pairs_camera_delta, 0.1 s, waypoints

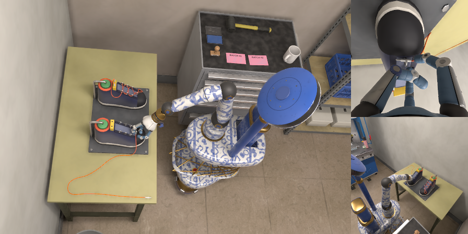R -219 91 2003, -72 54 44, -4 60 -80, 29, tips 0 27 100, 18 10 142, -18 10 141. Base. Camera 1962, 17 -43 -89

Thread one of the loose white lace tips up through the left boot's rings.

position x=-1 y=+0 z=+0 grip=+6 thumb thumb_x=+0 thumb_y=-1 thumb_z=-1 index index_x=+3 index_y=+2 index_z=+1 middle middle_x=-4 middle_y=+2 middle_z=+2 | base forward=+0 left=+0 turn_left=+0.0
